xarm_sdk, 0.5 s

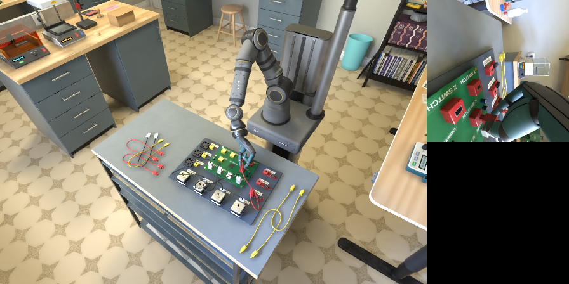R 447 58 911, 62 6 -78, -4 100 4, 4, tips 14 28 104, 13 50 105, 6 37 54. Base. Camera 1011 396 1758, -51 -45 -73, -61 79 -5
arm.set_servo_cartesian([446.9, 57.7, 911.1, 177.0, 38.5, -179.6])
arm.set_gripper_position(39)
arm.move_thumb(13.6, 27.6, 104.1)
arm.move_index(13.1, 50.3, 105.3)
arm.move_middle(5.8, 37.5, 54.0)
base.move(0.0, 0.0, 0.0)

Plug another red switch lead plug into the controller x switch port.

arm.set_servo_cartesian([447.1, 57.8, 910.2, 176.7, 38.5, -180.0])
arm.set_gripper_position(0)
arm.move_thumb(14.6, 37.3, 101.6)
arm.move_index(14.6, 40.3, 102.0)
arm.move_middle(5.8, 37.5, 53.0)
base.move(0.0, 0.2, 0.0)
